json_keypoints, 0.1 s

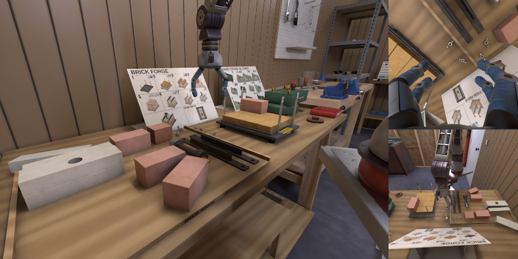R 671 -405 996, 0 0 -100, 95 32 0, 92, tips 18 -54 146, 18 54 146, -18 54 147, -18 -54 147. Base. Camera 501 288 1096, 30 -89 -34, -95 -32 -1
{"arm": {"points": [671.0, -404.6, 1115.9, 617.9, -422.7, 996.1, 723.5, -386.9, 995.8], "thumb": [18.5, -53.9, 146.4], "index": [18.4, 53.6, 146.5], "middle": [-18.4, 53.7, 146.6], "ring": [-18.4, -53.6, 146.7]}, "base": [0.0, 0.0, 0.000]}

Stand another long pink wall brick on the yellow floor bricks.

{"arm": {"points": [701.1, -365.0, 1104.9, 646.5, -375.2, 984.6, 757.0, -354.3, 985.2], "thumb": [18.5, -55.0, 146.2], "index": [18.4, 54.0, 146.4], "middle": [-18.4, 53.7, 146.4], "ring": [-18.4, -53.9, 146.7]}}
